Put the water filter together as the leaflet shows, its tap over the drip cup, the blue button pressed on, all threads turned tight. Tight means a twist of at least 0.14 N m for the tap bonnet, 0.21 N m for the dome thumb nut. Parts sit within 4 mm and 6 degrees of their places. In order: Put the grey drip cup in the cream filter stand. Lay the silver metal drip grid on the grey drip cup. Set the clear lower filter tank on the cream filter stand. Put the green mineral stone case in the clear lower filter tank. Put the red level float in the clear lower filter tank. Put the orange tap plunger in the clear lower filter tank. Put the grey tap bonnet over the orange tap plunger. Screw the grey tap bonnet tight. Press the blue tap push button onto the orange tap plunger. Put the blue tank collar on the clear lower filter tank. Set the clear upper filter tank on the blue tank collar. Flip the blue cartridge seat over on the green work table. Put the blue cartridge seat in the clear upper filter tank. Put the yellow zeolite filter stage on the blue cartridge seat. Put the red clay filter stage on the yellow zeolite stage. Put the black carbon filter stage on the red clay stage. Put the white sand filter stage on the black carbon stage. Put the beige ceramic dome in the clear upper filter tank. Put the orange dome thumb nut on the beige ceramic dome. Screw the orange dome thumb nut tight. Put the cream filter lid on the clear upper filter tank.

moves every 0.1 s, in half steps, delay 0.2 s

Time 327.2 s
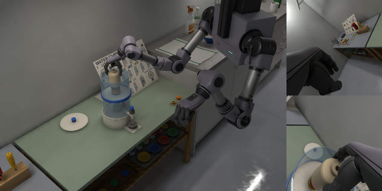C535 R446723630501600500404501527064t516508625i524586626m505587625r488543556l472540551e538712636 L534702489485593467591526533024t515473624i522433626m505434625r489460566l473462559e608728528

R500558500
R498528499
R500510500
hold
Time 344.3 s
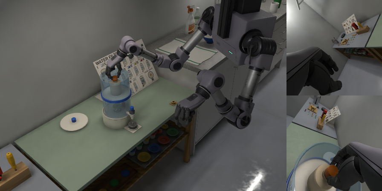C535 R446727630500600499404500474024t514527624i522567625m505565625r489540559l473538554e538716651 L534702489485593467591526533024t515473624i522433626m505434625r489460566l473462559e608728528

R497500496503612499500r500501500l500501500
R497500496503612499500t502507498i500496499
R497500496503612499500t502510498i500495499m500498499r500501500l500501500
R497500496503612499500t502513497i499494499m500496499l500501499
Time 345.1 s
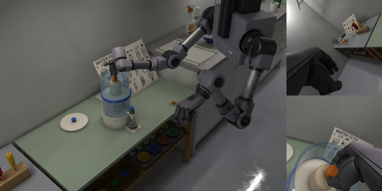C535 R445728630499600499474501596024t514527624i522566625m505565625r488543557l472540552e531699628 L534702489485593467591526533024t515473624i522433626m505434625r489460566l473462559e608728529

R500498500501556498500
R501498503500536500500
Rt502507498i500496499m500498499
Rt502505499i500497500m500499500
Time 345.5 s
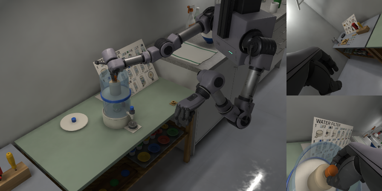C535 R445728629500600500516500599024t515527624i522567625m505565625r488543556l472540551e520679627 L534702489485593467591526533024t515473624i522433626m505434625r489460566l473462559e608728528

Rt501504499i500498500m500501500r500499501l500499502
R500498500500498500500t501503499i500498500
R500500500500490500500t500501500i500499500m500500499r500500501l500500501
R500500500500478500500t500501500i500500499m500499500r500501499l500501499
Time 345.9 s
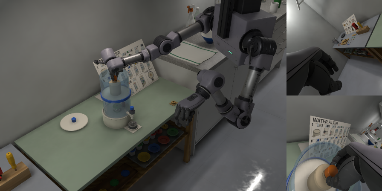C535 R445727630500600500519500598025t515526624i522567625m505565625r488542557l472540552e519675627 L534702489485593467591526533024t515473624i522433626m505434625r489460566l473462559e608728528

R500500500500452500500t500499500i500500499m500500499l500501498
R500500500500428500500i500501500m500501500
R503502499500412500500t500499500i500501500m500501500
R501500498500402500500t500497500i500503500m500503500
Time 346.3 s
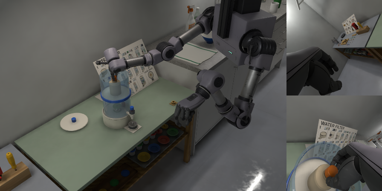C535 R445727630500600500495500600028t516525625i522568625m505566625r488543556l472540551e523685627 L534702489485593467591526533024t515473624i522433626m505434625r489460566l473462559e608728528

R498500499500390500500i500503500m500504500
R500500500502384501500
R499500502502384501500i500501500m500502500r500499502l500499502
R499500502499388502500m500501500r500499505l500499504
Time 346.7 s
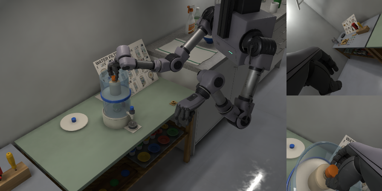C535 R445728629501600500430501572033t516522624i523571625m505570625r488543556l472540550e535705630 L534702489485593467591526533024t515473624i522433626m505434625r489460566l473462559e608728528

R499498502499388502500m500501500r500497506l500499504
R499498502500384500500r500498506l500499505
R499498502498386499500r500499505l500499504
R497498501498386499500l500499504
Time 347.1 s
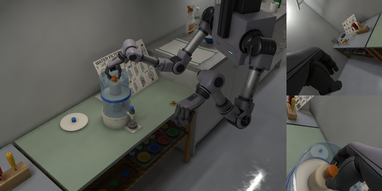C535 R445728630500600501400500499035t516522624i523572625m505571625r489541561l473539554e541715641 L534702489485593467591526533024t515473624i522433626m505434625r489460566l473462559e608728528

R499498502498386499500r500500502
R500498500498384499500
R499498502497386496500r500500501
R497498501499384497500
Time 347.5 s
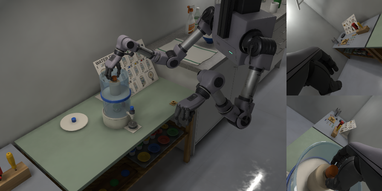C535 R445728630499600501432501427035t516522624i523572625m505571625r489540565l473538559e534714657 L534702489485593467591526533024t515473624i522433626m505434625r489460566l473462559e608728528

R497496501498392499500
R498496499498412499500
R499498502499430497500
R500500500501438498500
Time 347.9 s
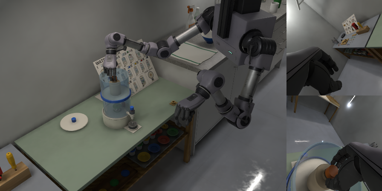C535 R445728630499600500503500400035t516522624i523572625m505571625r489540566l473538559e521699660 L534702489485593467591526533024t515473624i522433626m505434625r489460566l473462559e608728528

R501498498500452500500
R501498498500476500500
hold
hold
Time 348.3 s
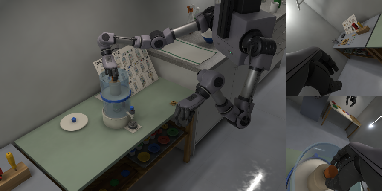C535 R445727630500600500540500409035t516522624i523572625m505571625r489540566l473538559e512679654 L534702489485593467591526533024t515473624i522433626m505434625r489460566l473462559e608728529

R500500500500502500500t499501500
R500500500500504500500t499504500i500497500m500497500
R500500500500510500500t500505500i500496500m500496500
R500500500500522500500t500505500i500496500
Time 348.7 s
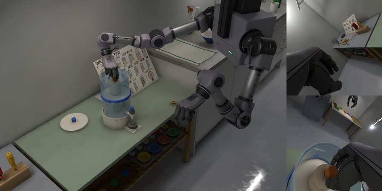C535 R445727630500600500541500409035t515522624i523572625m505571625r489540566l473538559e511678654 L534702489485593467591526533024t515473624i522433626m505434625r489460566l473462559e608728528

R500502500500536500500t501505499i500498500
R502502501500560500500t501516495i500494498m500495498r500500498l500500498
R502502501500582500500t503525491i499488497m500490496r500500497
R502502501500600500500t503526491i499487496m500489495l500500498
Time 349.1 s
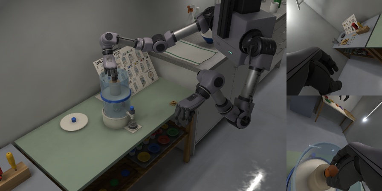C535 R445727630500600500522500403027t515526624i522568625m505568625r489540566l473538559e514686656 L534702489485593467591526533024t515473624i522433626m505434625r489460566l473462559e608728528

R501500498500608500500t503525491i499486496m500488495r500500497l500500498
R501498498499610502500t503524492m500488496r500500497l500500498
R501498498499612502500t503523493i499488497m500489497l500500498
R500500500500614500500t503521493i499489497m500490497r500500497l500500498
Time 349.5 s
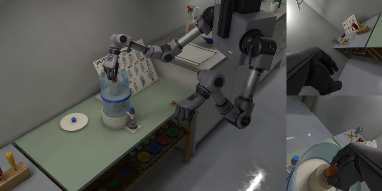C535 R445728630500600501454501411023t514529624i522567625m505567624r489540562l473538556e526706662 L534702489485593467591526533024t515473624i522433626m505434625r489460566l473462559e608728528

R498500499500614500500t503518495i499491498m500492498l500501498
R498500499502612501500t503513496i499493498m500494498r500501497l500501498
R501500498503614499500t502511498i500495499m500495499l500501498
R499500497503612499500t501508498i500495499m500496499r500501498l500501498
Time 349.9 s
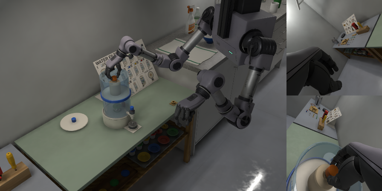C535 R445728630500600499404500471024t515529624i522567625m505567625r489540559l473539554e538716652 L534702489485593467591526533024t515473624i522433626m505434625r489460566l473462559e608728528

R499500497503612499500r500501498
R501500498503612499500r500501499l500501499
R498500499501610498500r500502499
R498500499501612498500t501510497m500495498
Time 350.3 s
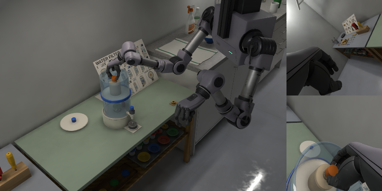C535 R445728630500600499412500548025t515528624i522568625m505567625r488542556l472540551e540713636 L534702489485593467591526533024t515473624i522433626m505434625r489460566l473462559e608728529

R498500499501614498500t501511497i500494498
R500500500503594499500t501513497i500493499m500494498
R500498500502572501500t502514496i499492498m500493498
R500500500500558500500t502517495i499491498m500492497
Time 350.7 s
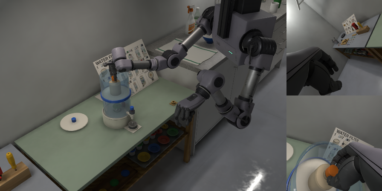C535 R445728630500600500473500596025t515528624i522567625m505567625r488543556l472540551e530698628 L534702489485593467591526533024t515473624i522433626m505434625r489460566l473462559e608728529

R500500500498554499500t502513497i500493498m500494498
R500498500498542499500t501509498i500495499m500496499
R502498501500520500500
R502500501500506500500t501509498i500496499
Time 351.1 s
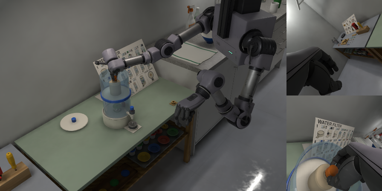C535 R445728630500600500514500599024t515528624i522567625m505567625r488543556l472540551e521680627 L534702489485593467591526533024t515473624i522433626m505434625r489460566l473462559e608728528

Rt501508498m500497499
Rt501507498
Ri500497499
R500500500500494500500t501504499i500498499m500499499
R498500499500486500500t500501500i500500501m500500501
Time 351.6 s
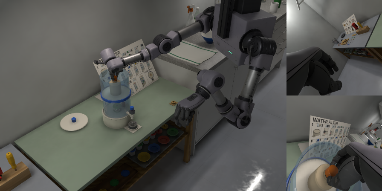C535 R445728630500600500519500598025t515527624i522567625m505567625r488543556l472540551e518674626 L534702489485593467591526533024t515473624i522433626m505434625r489460566l473462559e608728528

R498500499500466500500t500499500i500501500m500501500
R500500500500442500500
R504502500500428500500t500499500i500501499m500501499
R502500501500414500500t500499500i500502500m500501500
